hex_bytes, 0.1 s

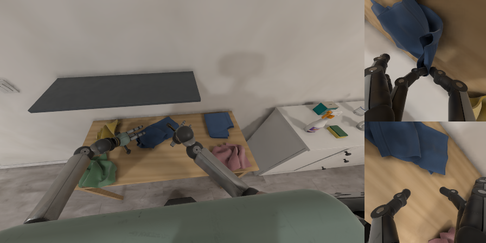R -29 653 387, -18 87 46, 59 -29 76, 60, tips 0 -40 145, 23 100 131, 0 38 147, -23 103 129. L -325 718 434, 33 67 67, -79 59 -20, 0, tips 0 16 145, 23 -78 145, 0 -1 145, -23 -85 143. Base. Head -6 52. Camera 804, 0 79 61, 100 0 0

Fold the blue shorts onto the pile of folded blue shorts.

8057F67FA8008008008578008008008008008008008008008008008008008077F6800800800FFF800800800800800800800800800800800800800800800800800
